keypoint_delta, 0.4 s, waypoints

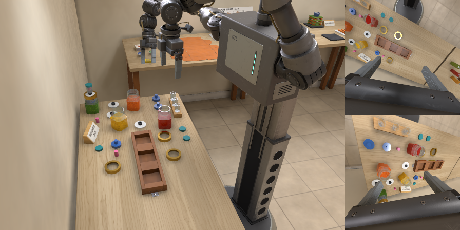R -124 675 1496, 0 89 -45, 53 -38 -76, 110. L -1 473 988, 0 100 0, 44 0 -90, 110. Base. Camera 1832, 1 57 82, 100 -1 0

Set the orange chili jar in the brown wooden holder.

R455542428485494480563518555 L500500500 B500500500
